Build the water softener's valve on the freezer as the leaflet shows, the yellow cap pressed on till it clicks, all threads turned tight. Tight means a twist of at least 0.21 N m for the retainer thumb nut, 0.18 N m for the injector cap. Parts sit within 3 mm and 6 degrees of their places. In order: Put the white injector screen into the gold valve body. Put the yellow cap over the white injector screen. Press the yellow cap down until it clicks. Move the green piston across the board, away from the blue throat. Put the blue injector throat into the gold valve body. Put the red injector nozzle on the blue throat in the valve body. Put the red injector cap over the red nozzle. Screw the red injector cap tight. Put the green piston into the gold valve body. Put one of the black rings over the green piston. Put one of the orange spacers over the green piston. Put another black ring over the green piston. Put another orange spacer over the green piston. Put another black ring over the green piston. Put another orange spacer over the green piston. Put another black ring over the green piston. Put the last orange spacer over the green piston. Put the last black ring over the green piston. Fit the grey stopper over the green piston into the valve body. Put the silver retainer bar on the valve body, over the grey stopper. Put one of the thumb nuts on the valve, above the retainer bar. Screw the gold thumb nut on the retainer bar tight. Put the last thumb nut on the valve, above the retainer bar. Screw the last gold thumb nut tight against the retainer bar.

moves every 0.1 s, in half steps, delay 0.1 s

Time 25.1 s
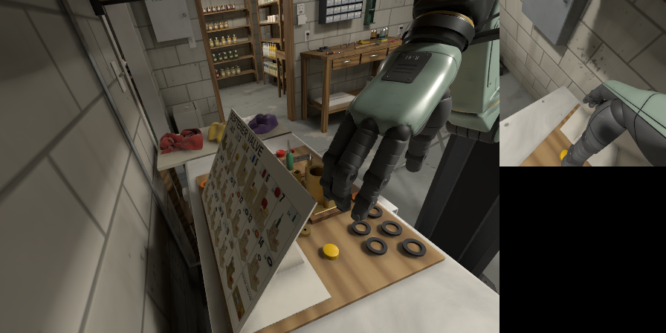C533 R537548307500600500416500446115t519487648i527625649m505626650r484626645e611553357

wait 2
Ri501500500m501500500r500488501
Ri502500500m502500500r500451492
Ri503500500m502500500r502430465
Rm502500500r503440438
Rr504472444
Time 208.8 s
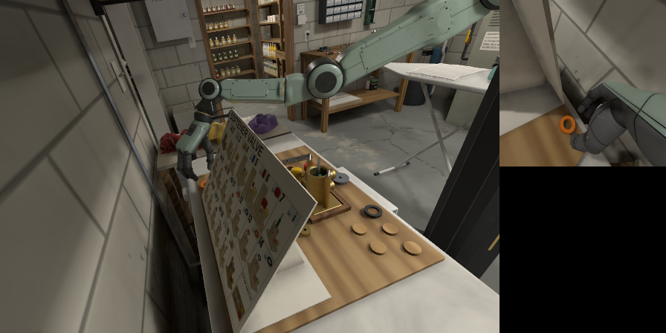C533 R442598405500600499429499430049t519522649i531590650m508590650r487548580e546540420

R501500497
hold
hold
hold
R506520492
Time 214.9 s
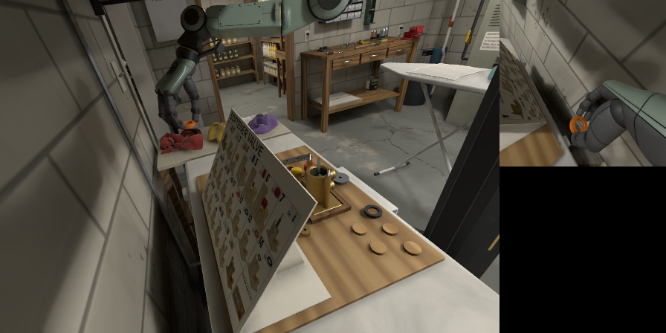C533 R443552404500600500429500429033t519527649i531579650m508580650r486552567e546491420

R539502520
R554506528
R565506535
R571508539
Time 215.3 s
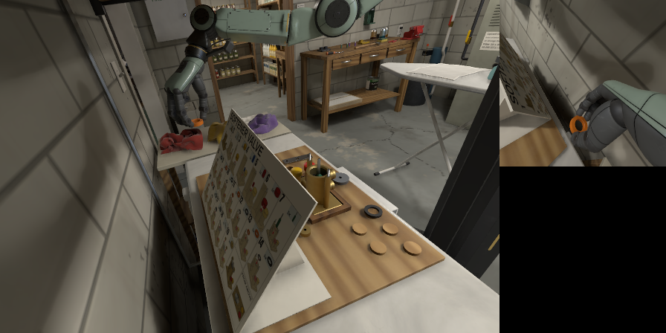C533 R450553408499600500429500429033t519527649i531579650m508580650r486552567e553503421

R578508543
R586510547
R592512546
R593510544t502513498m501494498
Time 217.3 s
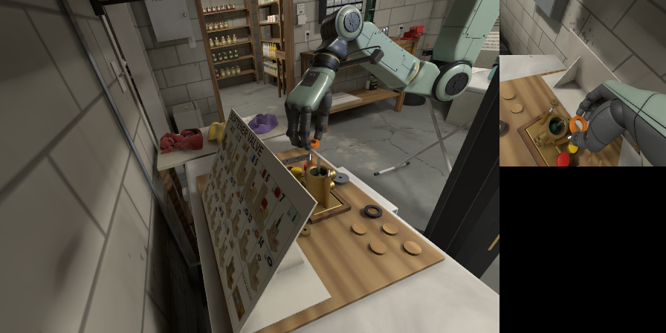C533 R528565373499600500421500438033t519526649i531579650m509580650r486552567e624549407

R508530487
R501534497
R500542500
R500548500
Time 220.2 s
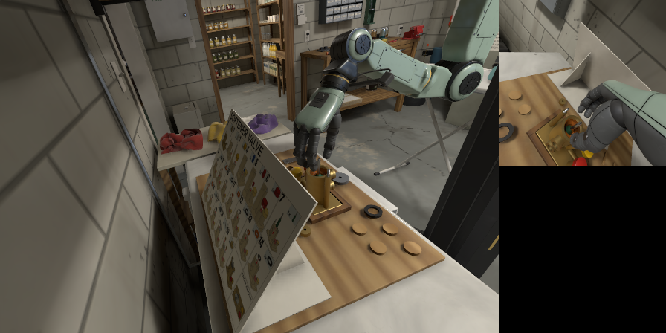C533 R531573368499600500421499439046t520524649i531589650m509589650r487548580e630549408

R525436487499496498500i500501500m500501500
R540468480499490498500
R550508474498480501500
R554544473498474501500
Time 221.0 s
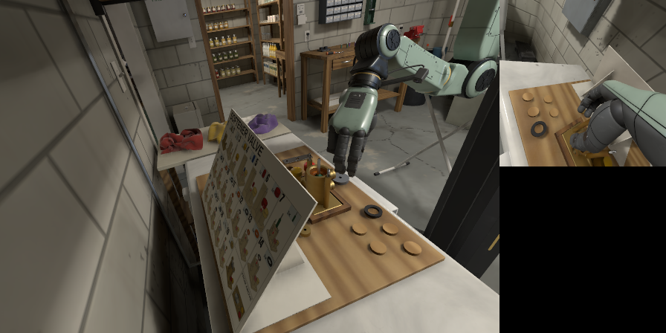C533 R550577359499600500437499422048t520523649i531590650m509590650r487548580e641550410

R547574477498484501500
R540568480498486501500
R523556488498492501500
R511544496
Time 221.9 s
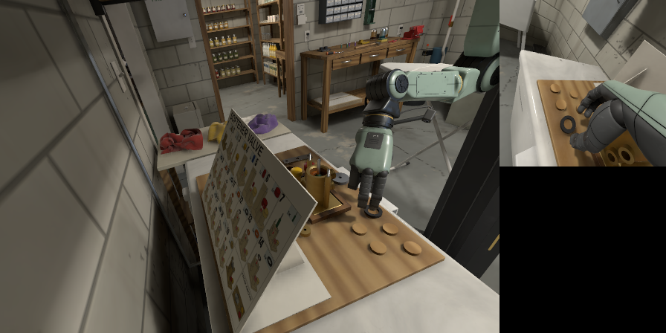C533 R560598354498600498446498416048t520523649i531590650m509590650r487548580e653548415

R507520491499498498500
R514540485
R513544487
R508536493t500504500i500497500m500498500
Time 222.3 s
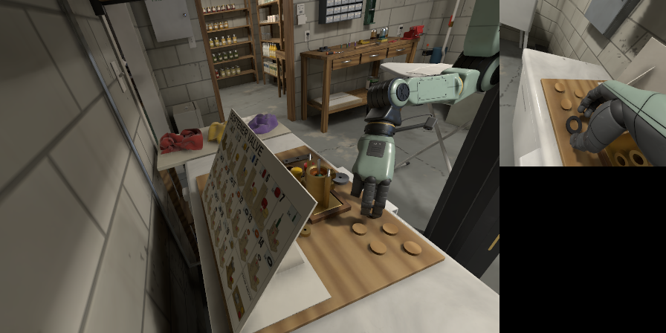C533 R562603352499600498447498415048t520523649i531590650m509590650r487548580e653548415

R504522499t500507500i500494500m500494500
R500508500
Rt500506500i500494500m500494500
Rt499507499i500494500m500494500
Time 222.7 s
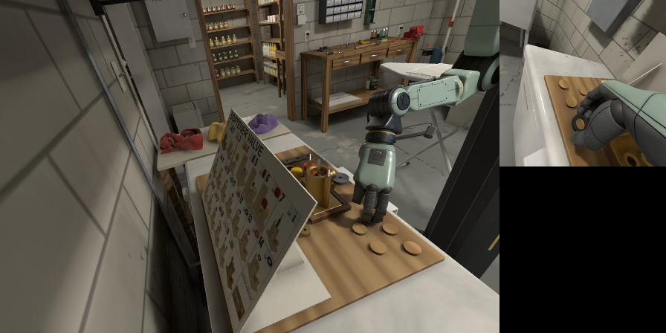C533 R563607352499600498447498415038t520527650i531584650m509585650r487548580e653548416

Rt499503499i500494500m500494500
Rt500506498i499498499m500499499
R500502500t501510498i499498499m499498498r500500498
Rt501515497i499497499m499497498r500500496
Ri499495499
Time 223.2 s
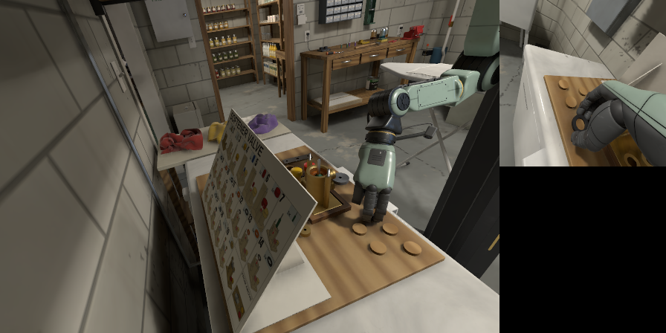C533 R562607351499600498447498415035t520528649i531582650m508583650r487548579e653548416

Rt501512498m500495499r500500496
R499498498r500500497
R500492500r500500497
R498472501r500501497
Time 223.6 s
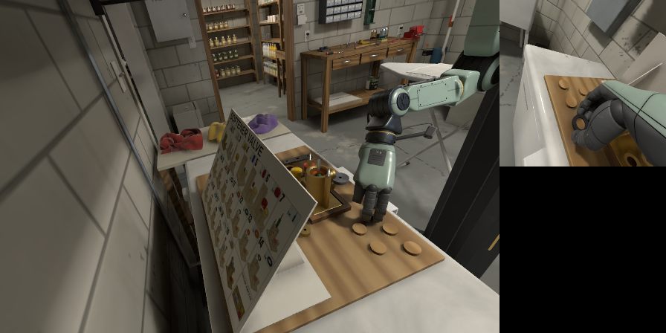C533 R562607351499600498447498415034t520530649i530582650m508583650r487549574e653548416

R498450501
R491426505r500501497
R481410511
R468406517500502500500r500501497
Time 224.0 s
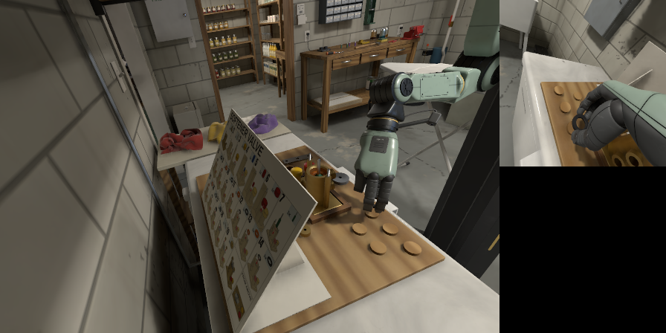C533 R562596352499600498447497415034t520530649i530582650m508583650r487550571e653548415

R455412524502504499500
R443422530501506497500
R434430535499506498500i500494498r500501499
R429434539500506500500
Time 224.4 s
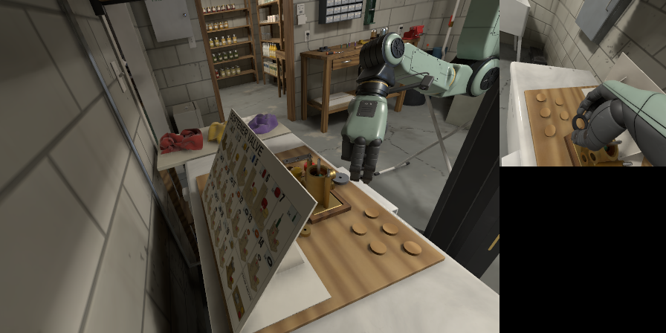C533 R552577357499600498445498417034t520530649i530582650m508583650r487551568e643549411

R427442540502506499500
R429462539502506499500
R434486535502506499500
R459516523
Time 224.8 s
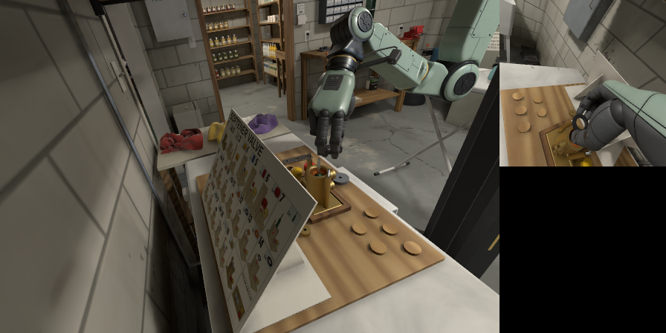C533 R536565366499600498441498419033t520530649i531582650m508583650r487551567e626549407

R484538510
R498540501
R502534499
R502536499
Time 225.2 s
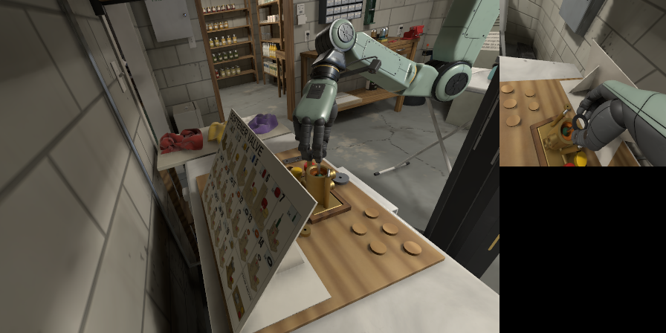C533 R531571369500600498440498420033t520530649i531582650m508583650r487551567e623549407

R500538500
R500534500
R502526499
R502512499
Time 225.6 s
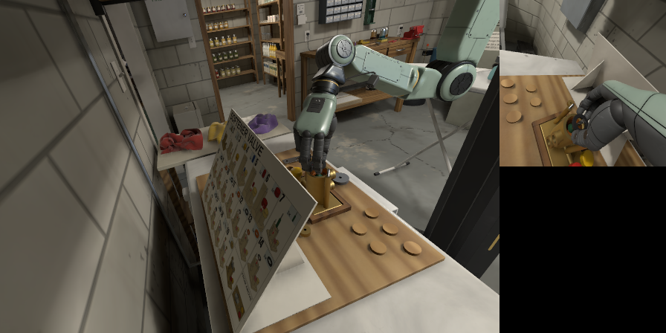C533 R531579369500600498440498420033t520530649i531582650m508583650r487551567e626549408

hold
R500502500
hold
Rt500508498i499496499m500496498
Rt500503500i500499500m500499500
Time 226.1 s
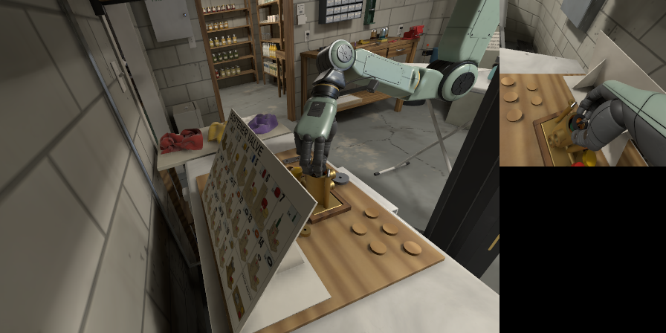C533 R531580369499600498440498420033t520530649i531582650m508583650r487551567e627549408

Rt500499500i500501500m500501500
hold
Rt500499500i500501500m500501500
Rt500499500i500501500m500501500
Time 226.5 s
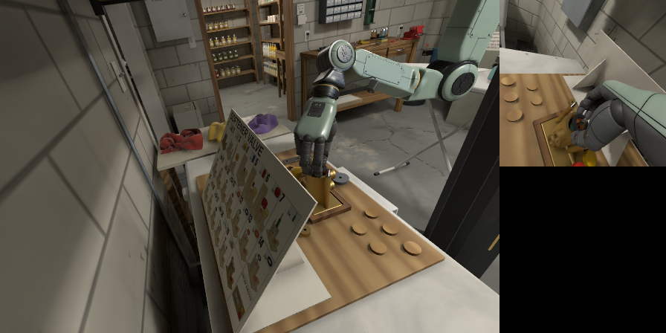C533 R531581368499600499440498420036t520528649i531583650m508584650r487551567e627549408

Rt500497500i500503500m500504500
Rt500494500i500505500m500506500r500499503
Rt500496500r500497507
Rm500502500r500497508
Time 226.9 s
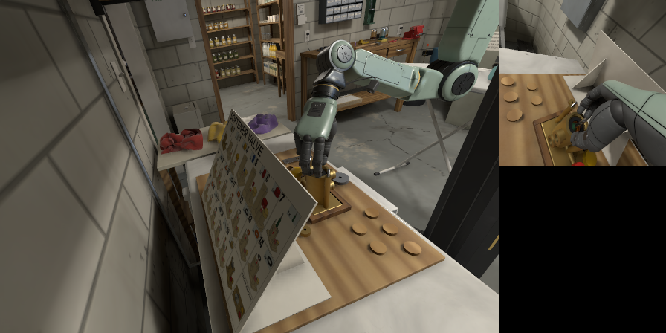C533 R531581369499600498440498420043t520525649i531586650m508587650r487551568e627549408

Ri499500500r500498507
Rt500501500m500499500r500500505
Rr500500504
hold
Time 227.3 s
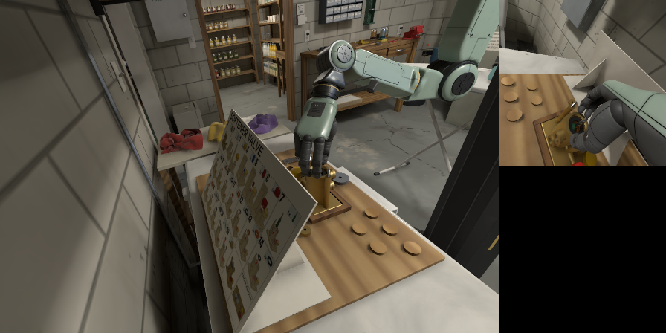C533 R531581369499600498440498420047t520523649i531588650m508590650r487548577e627549408

hold
R501474502
R504448505
R514436516500496500500
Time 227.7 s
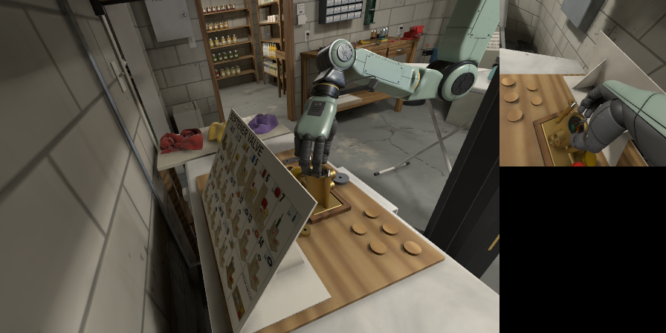C533 R531579369499600498440498420046t520524649i530588650m508589650r487548580e626549408

R530442532500492500500t500499500i500501500m500501500
R547466551500482500500t500495500i500505500m500504500
R558498565499474498500t500493500i500507500m500506500
R561526568499472498500
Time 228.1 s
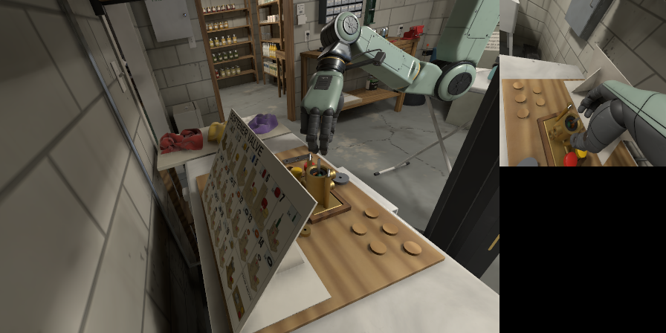C533 R537567376498600498446498416048t520523649i530590650m508590650r487548580e627549409

R557548561501472497500
R541566545501482497500
R526578527
R515584514
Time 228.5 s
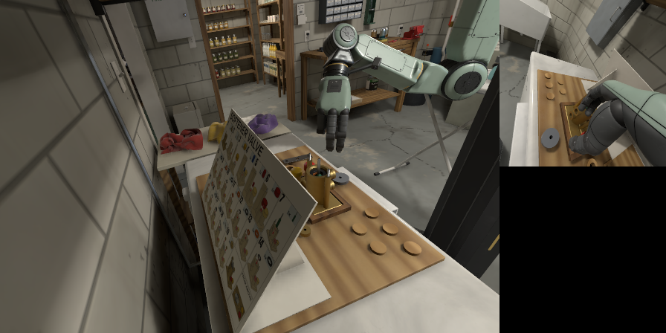C533 R549576389499600497462497408058t519517649i530595650m508595650r487548580e636550409

R506582506
R503568501
R503552501
R501528502
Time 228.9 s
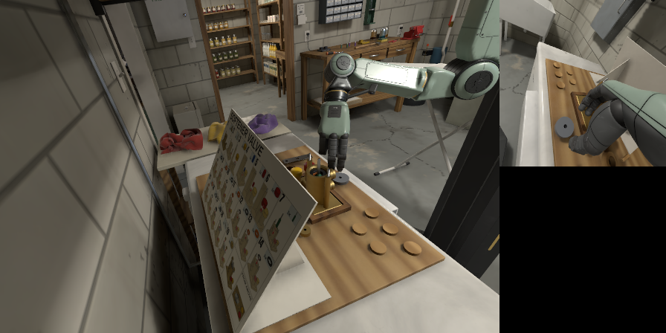C533 R551594390500600498462498407059t520517649i530595650m508595650r487548580e641550409

R500508500
hold
hold
hold
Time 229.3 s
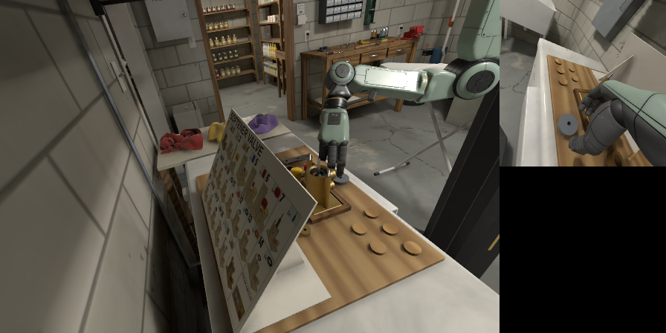C533 R551597390500600498462498407059t520517649i530595650m508595650r487548580e642550408

R505512496
R511524490501500502500
R513530489
R511532490
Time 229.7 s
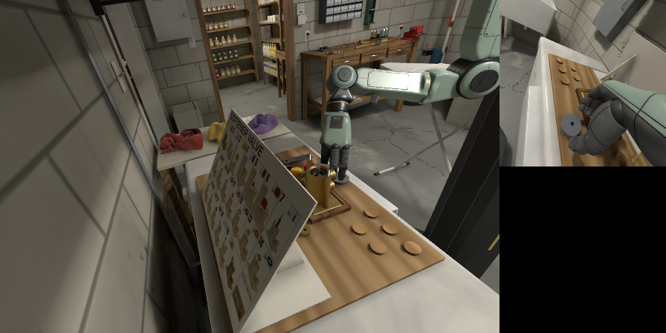C533 R552601389499600498462498407058t520517649i530595650m508595650r487548580e644549408

R508530493
R503524497t500504499i500499500m500498499
R500514500t500508499i500495500m500495499
R500506500t500507500m500495500
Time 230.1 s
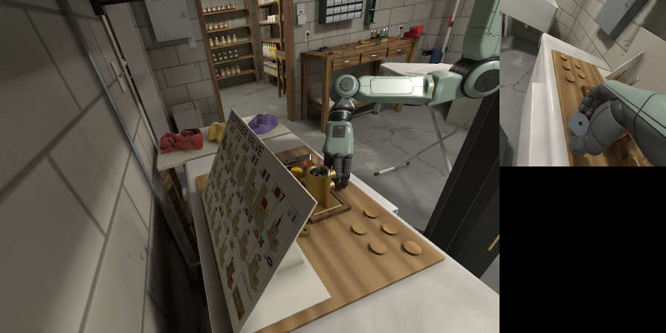C533 R554607388499600498462498407056t520519649i530595650m508594650r487548580e646549408

Ri500495500m500496500
Rt500503500i500495500m500496500
Rt500498500i500495500m500501500
Rt500502499i501500500m500499500
Rt500508499i500499500m500498500r500500498
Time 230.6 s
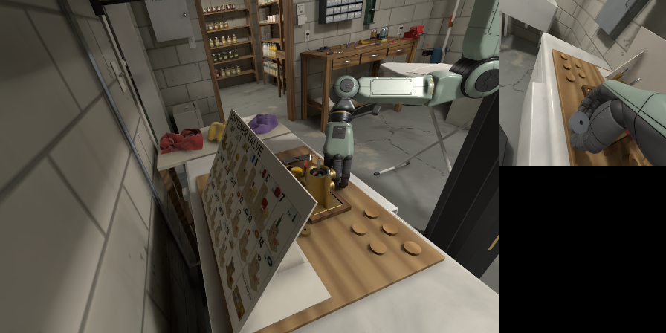C533 R554607388499600498462498407047t520523649i531588650m508589650r487548580e646549408

Rt501514498i499497499m500495499r500500496
Rt501513498i499495499m500494499
Rt501512498i499493499m500493498r500500496
R500498500r500500497
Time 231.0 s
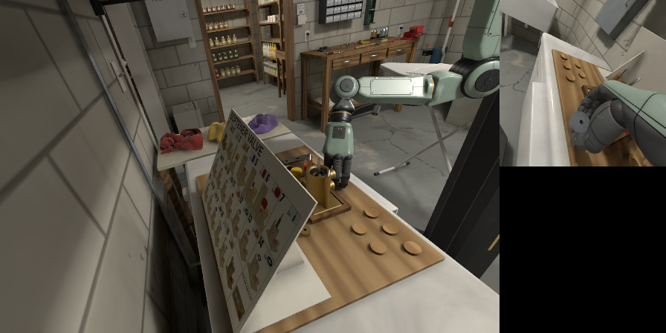C533 R554607388499600498462498407044t520526648i531589650m508590650r487548576e646549408

R500492500r500500497
R501472497t501512498r500501497
R504450492
R514436472r500501497
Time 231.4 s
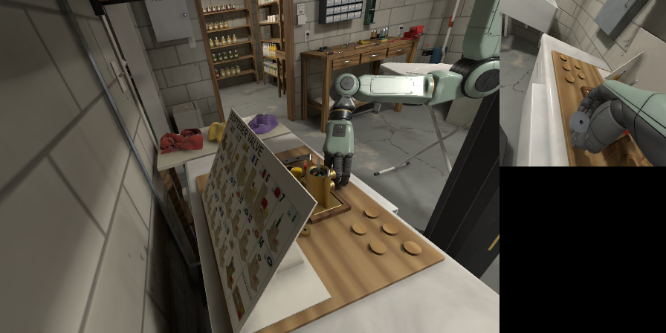C533 R554604388499600498462498407044t520525649i531588650m508589650r487548572e646549408

R525432449
R535444429r500501497
R539460417
R541468412
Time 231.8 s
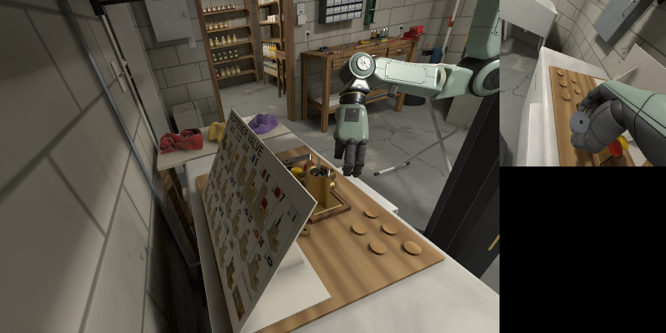C533 R559590377499600499462498407044t520525649i531588650m508589650r487550569e651549409

R536468415r500502499
R520468434498506501500
R498466458498514501500
R478466484497524499500
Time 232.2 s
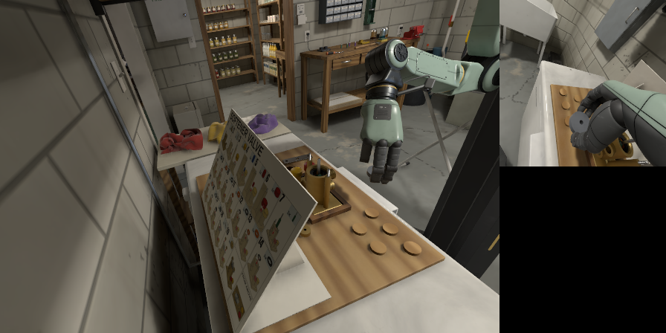C533 R566583360498600499460499408044t520525649i531588650m508589650r487552567e654548414

R463466502497530499500
R451464513498534501500
R446464516498536501500
R445464519500534500500
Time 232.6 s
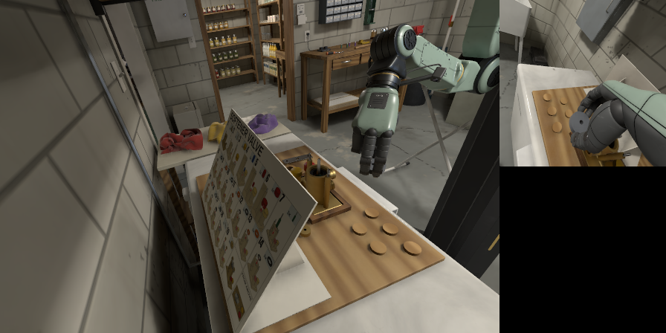C533 R559575359499600498441498419044t520525649i531588650m508589650r487552567e650549413

R445462519501534502500
R447462518501536502500
R447462518500536500500
R447462518500534500500
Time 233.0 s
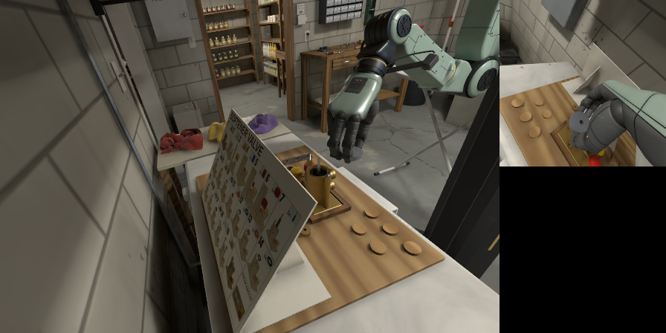C533 R547567363498600498421498438044t520525649i531588650m508589650r487552567e641550410

R449464518501534502500
R458474514503532501500
R469488509503528501500
R477510508500518500500
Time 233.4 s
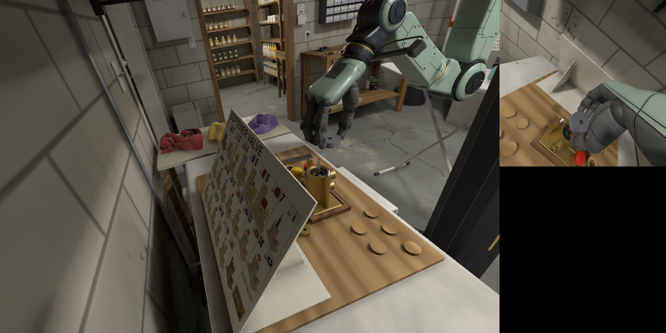C533 R536559367498600499408498461044t520525649i531588650m508589650r487552567e631549407

R479530507500508500500
R485542505
R495544504
R501528502
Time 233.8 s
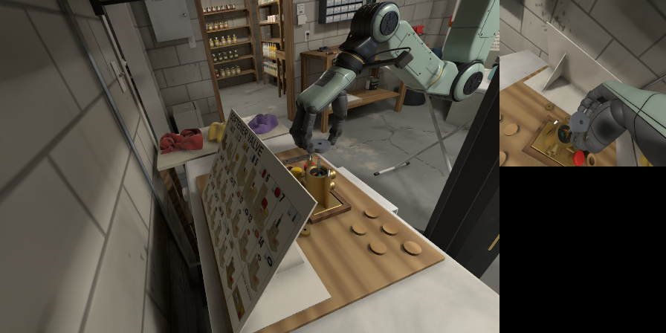C533 R531565368498600499405498469044t520525649i531588650m508589650r487552567e631549407

R502510499
hold
hold
hold
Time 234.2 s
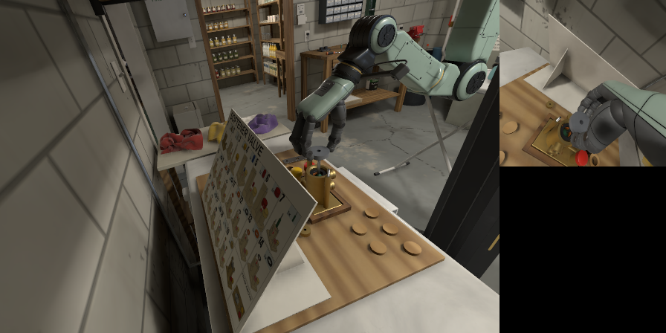C533 R531569368498600499405498469044t520525649i531588650m508589650r487552567e633549407

hold
hold
R500512500
R501526502500502500500
R501536502
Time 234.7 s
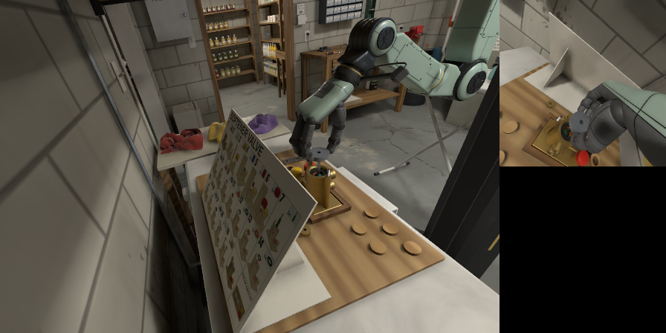C533 R531571368498600499405498469044t520525649i531588650m508589650r487552567e633550408

R500542500
R500540500
R500532500
R500516500
